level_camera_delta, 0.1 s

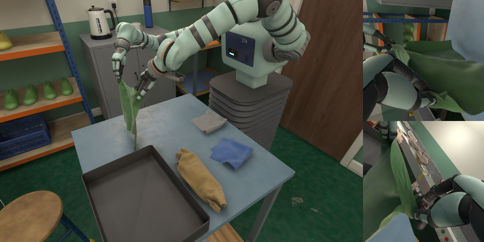R -261 359 787, -7 95 -31, -20 -32 -93, 0, tips 14 43 103, 18 55 105, 4 33 102. L -155 360 617, -50 78 -37, 47 -11 -87, 0, tips 13 -34 105, 18 -40 105, 3 -40 106. Base. Camera 576, -1 60 80, 100 1 0

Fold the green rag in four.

R508511505498501501500t501514493i500488497m500499500 L509511505500500500501t504469484i497520490m501511493 B500500500
